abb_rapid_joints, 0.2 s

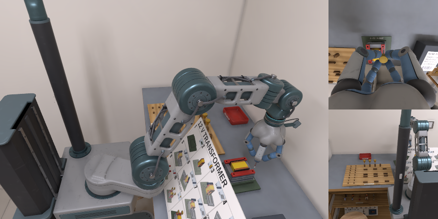R joints 23 -27 20 86 1 74 136, 621 -38 166, 0 0 -100, -68 -74 0, 20, tips 0 -19 157, 20 0 157, 0 20 156, -20 0 157. Torso joints 576. Base. Camera 186 -508 764, 13 79 -60, 99 -15 2
MoveAbsJ [22.7,-26.6,19.7,86.4,0.6,73.7,135.7], vmax, fine, tool0;
g_MoveTo 20.4;
Set_thumb [0.0,-19.3,156.8];
Set_index [19.8,0.0,156.6];
Set_middle [0.0,20.1,156.4];
Set_ring [-19.6,0.0,156.8];
Set_torso [576.0];
Set_base [0.0,0.0,0.0];

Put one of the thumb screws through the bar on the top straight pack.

MoveAbsJ [22.8,-26.3,19.7,86.4,-0.2,73.7,136.2], vmax, fine, tool0;
g_MoveTo 5.5;
Set_thumb [0.0,-14.9,154.9];
Set_index [12.6,0.0,153.2];
Set_middle [0.0,11.4,152.1];
Set_ring [-12.4,0.0,153.3];
Set_base [0.1,0.0,0.0];
